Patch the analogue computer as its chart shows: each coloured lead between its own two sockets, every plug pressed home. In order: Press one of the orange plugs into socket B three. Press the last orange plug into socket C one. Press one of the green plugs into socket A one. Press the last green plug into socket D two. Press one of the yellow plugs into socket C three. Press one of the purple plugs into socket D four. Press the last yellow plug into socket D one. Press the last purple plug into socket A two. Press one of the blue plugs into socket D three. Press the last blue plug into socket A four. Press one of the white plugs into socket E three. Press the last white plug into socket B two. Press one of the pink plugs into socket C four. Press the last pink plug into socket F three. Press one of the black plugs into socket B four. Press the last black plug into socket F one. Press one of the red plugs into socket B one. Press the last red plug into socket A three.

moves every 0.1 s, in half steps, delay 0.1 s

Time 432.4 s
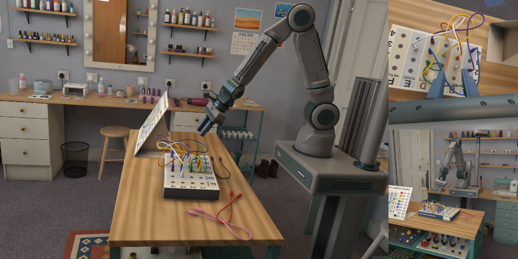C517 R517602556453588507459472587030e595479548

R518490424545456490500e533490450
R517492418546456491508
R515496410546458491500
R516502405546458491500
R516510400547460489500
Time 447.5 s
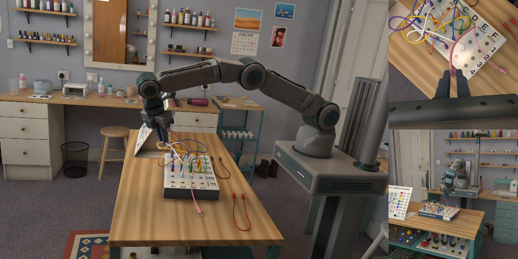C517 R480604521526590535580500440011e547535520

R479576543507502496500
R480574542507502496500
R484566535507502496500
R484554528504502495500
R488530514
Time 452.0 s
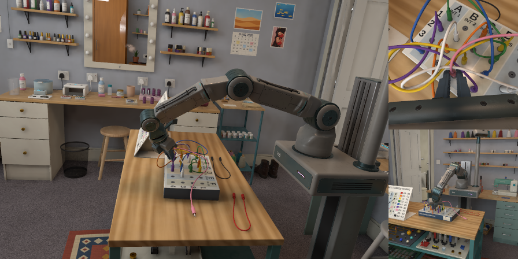C517 R490633553540581543572502430011e542544529

R496512500
R495514499
R497516499
R497514499
R496512500
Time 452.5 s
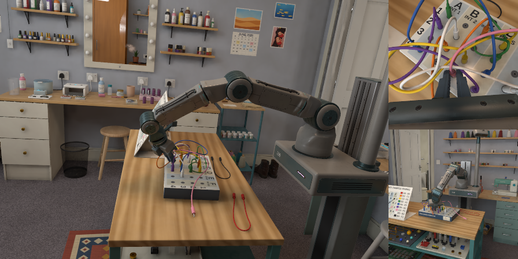C517 R490635553540581543572502430011e541546529

hold
hold
hold
R496518500
R496526500
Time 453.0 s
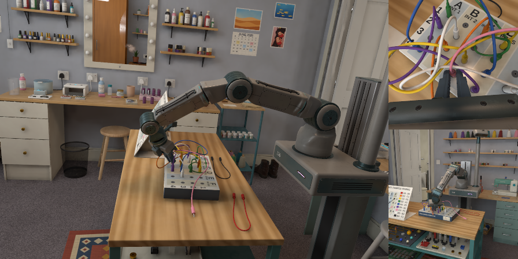C517 R490636553540581543572502430011e541547529

R496528500
R496532500
R496530500
hold
R496518500
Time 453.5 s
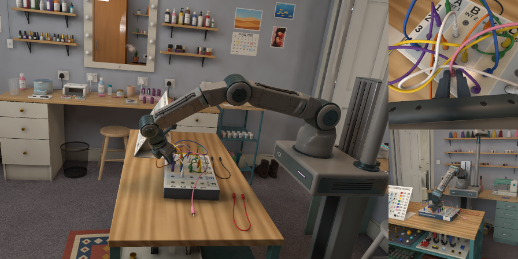C517 R490637553541580544572502430011e540549529

R496512500
R496510500
R496510500498500501500
hold
hold
R496510500500500500510
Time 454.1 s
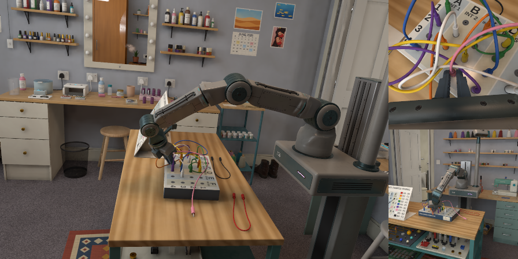C517 R490637554540581543571501430011e541548529

R496510500500500500509
R496504500
R488484491498500501500
R479466480
R470456464497498502500
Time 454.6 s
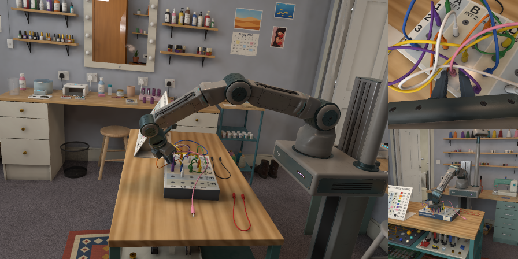C517 R489635552540581542571501430020e541547529

R465456453495494503500
R461456442494492506500
R460458435491490508518
R470458425485484511500
R489458418480478514500
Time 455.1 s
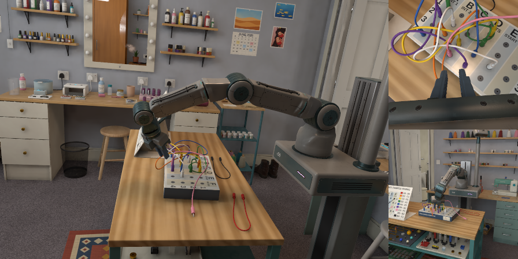C517 R480623538533586540576501435038e543545524

R514458409472470519500
R537460402464464521500e577336497
R551462401458460520500
R555468405457460518500
R554486415455460515500
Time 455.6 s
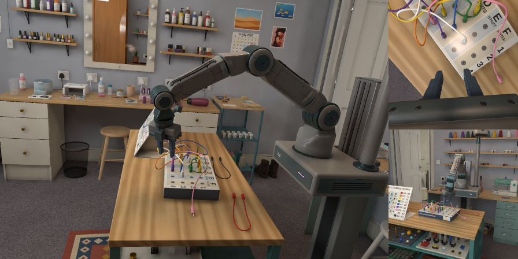C517 R488611513507598517592500462038e559511524

R554504426455458510500
R553526444456456507500
R551542456455456503500
R551558465455456499500
R550568471458456495500e462530601
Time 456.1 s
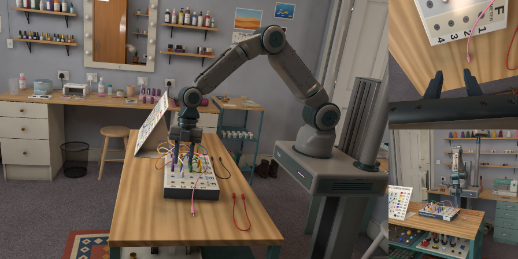C517 R503615496500597477600500501038e562504540

R539580479466466494500
R523586489476480495500
R510582494489490497500
R502568499
R497542502
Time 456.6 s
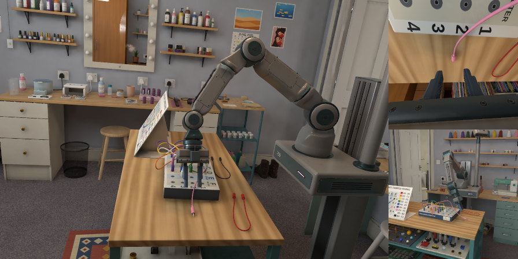C517 R511635492509590458597501523038e550519552

R497518502
hold
R497504499
hold
hold
R503518482494508497490
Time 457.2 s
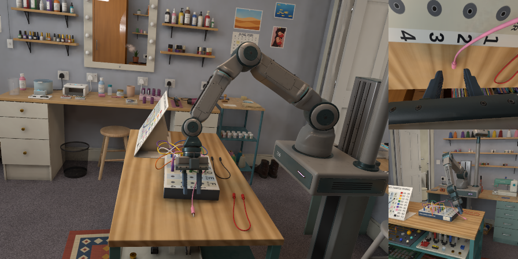C517 R511638492510590458597500523038e549520552

R506532464486516496500
R506542466489516497500
R504542479492510498500
R502542492
R498540501
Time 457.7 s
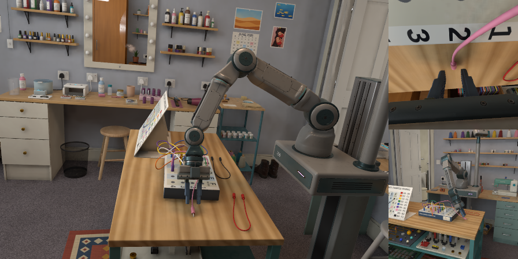C517 R513647485507586450599499513028e545529554

R497530502
R498522501
hold
R497506499500502500500
R497506499500502500472
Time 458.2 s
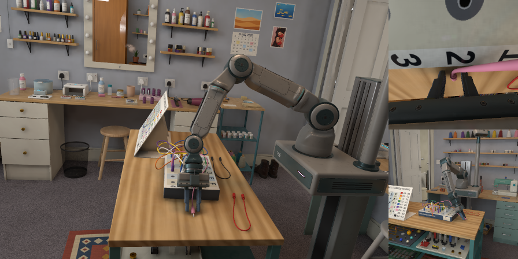C517 R513652486507586450599500513028e544532554

hold
hold
hold
hold
hold
R493476504508498502500
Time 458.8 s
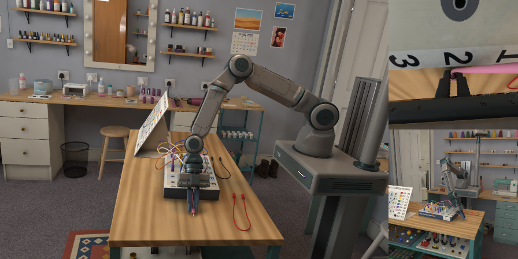C517 R513652486507586450599499512011e544532555

R492444510518496503500
R492412514525494504500e557390443
R493398523534492506500e573384431
R489402537546490508500e586392413
R485416546556488509500
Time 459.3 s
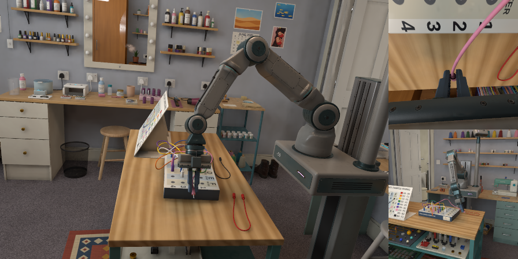C517 R511630492504597474598501518010e557509538

R480442556561486513500
R476464563563486516500
R477478564564486518500
R476484563562484519500
R475494561561484520500
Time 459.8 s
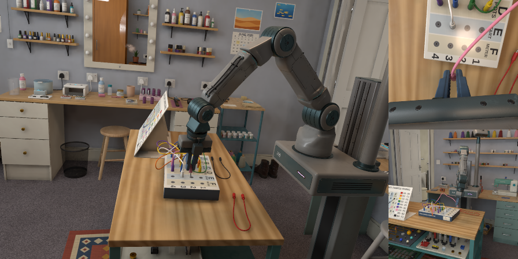C517 R506619508490595529595500532010e570503514

R474508559556486520500
R478526545546488519500
R482538532534492515500
R489528516518496508500
R494514506
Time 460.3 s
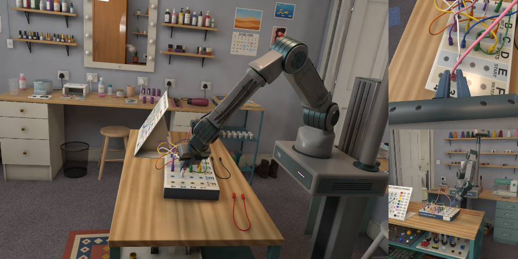C517 R502624518474577558591500541011e573514496

hold
hold
hold
R497502499
hold
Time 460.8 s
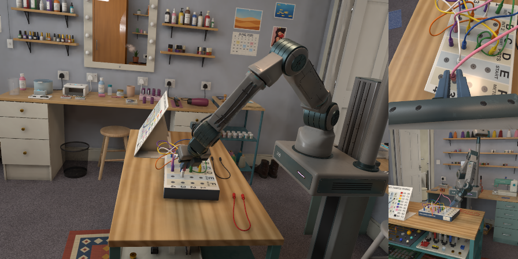C517 R502624518474577558591500541011e573514496

hold
hold
hold
R497516502502500499500
R497530502
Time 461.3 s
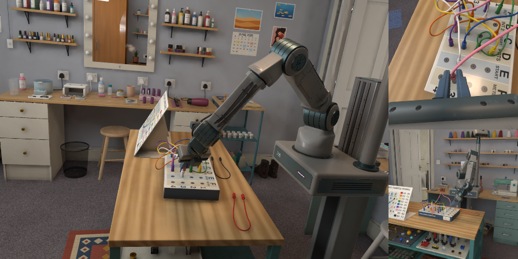C517 R502625519474577559591500541011e572515496

R496536500502498499500
R497532499e496506498
R498524501e497502499
R498520501e502500496
R496516498499500498500e506500494
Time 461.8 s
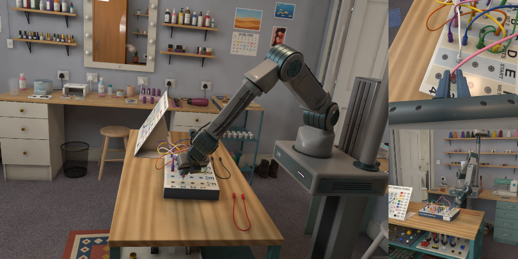C517 R502632519474576559591499542010e570519495

R496514498e506498494
R497512499e507496496
R497512499e507496496
R497514499e506498494
R497514499e506498494
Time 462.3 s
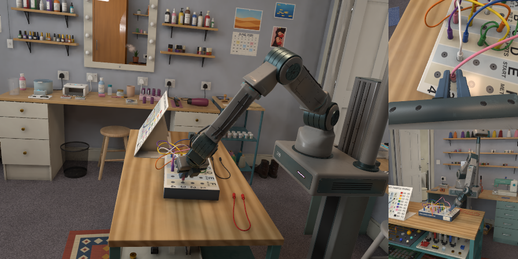C517 R502634519474577559591499542010e569521494

Re509496495
hold
hold
hold
hold
